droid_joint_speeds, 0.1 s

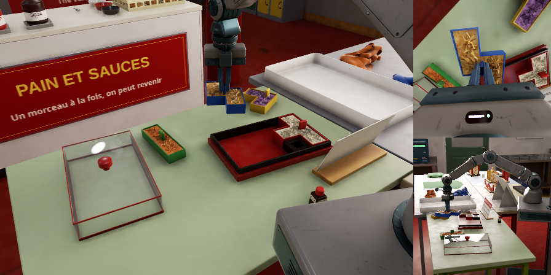R joints -9 57 13 67 -12 58 32, 687 176 133, 0 0 -100, -16 -99 0, 8. Torso joints 583. Base. Camera -152 379 536, 82 -14 -56, -19 -98 -2

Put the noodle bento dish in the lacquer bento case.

[0.04, -0.36, -0.17, 0.68, 0.19, -0.32, 1.15, 1.00, -0.003, 0.000, 0.000, 0.00]
